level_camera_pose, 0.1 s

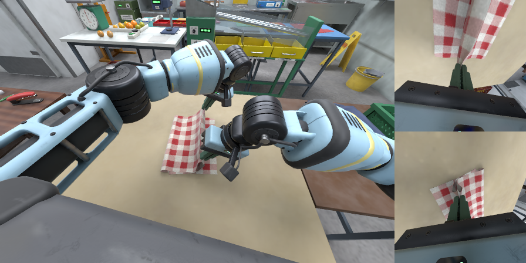R 24 355 201, -46 88 15, -88 -47 3, 2. L 34 354 434, -37 91 19, -92 -38 5, 2. Base. Camera 443, 0 77 64, 100 0 0
R506589300454588515412453503002 L508588358463591519408462505002 B500500500

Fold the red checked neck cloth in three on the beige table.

R508592300450585516414449503000 L511592358460589521410458505001
